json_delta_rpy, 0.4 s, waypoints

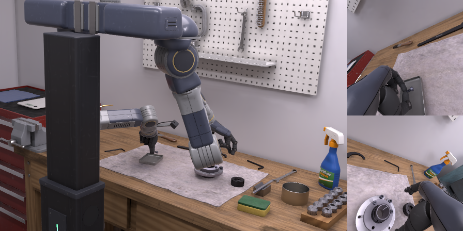R 473 -137 111, 0 0 -100, 82 -57 0, 96, tips 15 -12 123, 23 104 125, 6 106 125, -10 40 66, -21 39 60. L 446 159 41, 10 7 -99, -79 -60 -12, 0, tips 18 -38 106, 19 -53 108, 7 -44 64, -10 -42 57, -22 -41 52. Base. Camera -932 -956 677, 78 57 -26, 60 -80 4

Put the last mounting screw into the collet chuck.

{"right": {"position": {"x": 2.8, "y": -2.2, "z": 8.2}, "rotation": {"roll": 3.1, "pitch": -0.6, "yaw": 3.1}, "grip": 0.78, "thumb": {"thumb_x": 0.0, "thumb_y": 16.7, "thumb_z": 1.3}, "index": {"index_x": 0.0, "index_y": -11.0, "index_z": 0.0}, "middle": {"middle_x": 0.0, "middle_y": -13.7, "middle_z": 0.5}, "ring": {"ring_x": 0.0, "ring_y": 0.0, "ring_z": -0.1}, "little": {"little_x": 0.3, "little_y": 0.0, "little_z": 0.0}}, "left": {"position": {"x": 3.6, "y": -18.0, "z": 6.2}, "rotation": {"roll": -3.3, "pitch": -1.5, "yaw": -1.6}, "thumb": {"thumb_x": 0.3, "thumb_y": -3.2, "thumb_z": -1.5}, "index": {"index_x": 0.7, "index_y": 3.2, "index_z": -2.2}, "middle": {"middle_x": 0.0, "middle_y": -0.1, "middle_z": 0.0}, "ring": {"ring_x": -0.9, "ring_y": 0.2, "ring_z": 0.1}, "little": {"little_x": 0.4, "little_y": 0.4, "little_z": 0.4}}}
